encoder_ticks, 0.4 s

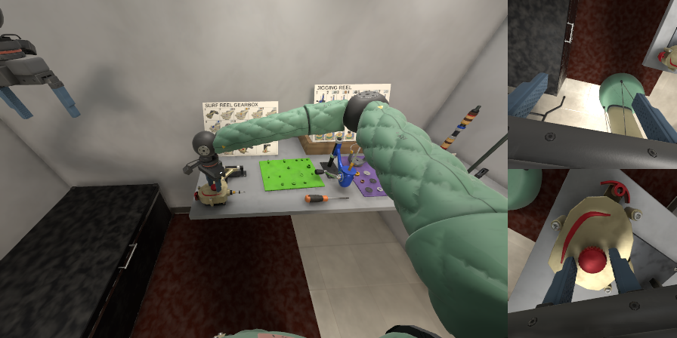R joints 91 17 -104 105 -92 77 133, 642 126 886, 0 0 -100, 70 71 0, 42. L joints 128 76 -106 113 106 -106 38, 603 499 1233, 0 0 -100, 0 -100 0, 110. Torso joints 653. Base. Head -4 41. Camera 129 -2 1423, 75 -5 -66, -7 -100 0
3087,2236,867,3244,1003,2920,3565,42,3502,2912,839,3330,3258,846,2476,110,653,0,0,2048,2002,2520

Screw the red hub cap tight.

3102,2231,854,3243,1012,2910,2982,42,3503,2912,840,3329,3259,844,2476,110,652,0,0,2048,2003,2520
